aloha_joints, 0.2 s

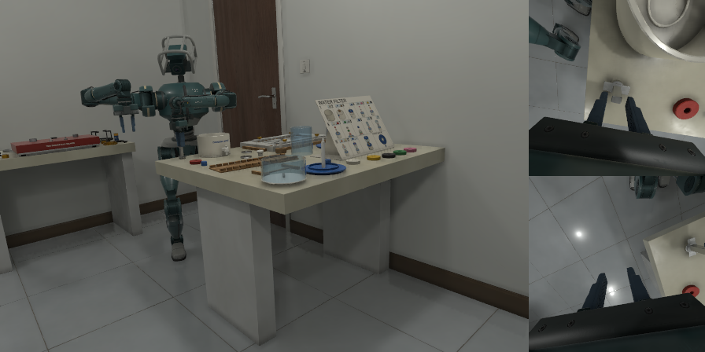R joints 104 65 -93 103 -82 98 30, 441 -330 912, 0 0 -100, -15 99 0, 36. L joints 87 -1 -88 77 86 -91 6, 440 -88 817, 0 0 -100, 95 31 0, 32. Torso joints 263. Base. Camera 2368 -302 1055, -92 31 -22, 33 94 -6
[1.512, -0.025, -1.538, 1.343, 1.502, -1.592, 0.112, 0.29, 1.823, 1.126, -1.628, 1.795, -1.425, 1.712, 0.525, 0.33, 0.263, 0.000, 0.000, 0.000]

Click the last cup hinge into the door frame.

[1.469, -0.026, -1.565, 1.335, 1.467, -1.557, 0.108, 0.29, 1.823, 1.126, -1.628, 1.795, -1.425, 1.712, 0.525, 0.33, 0.263, 0.000, 0.000, 0.000]
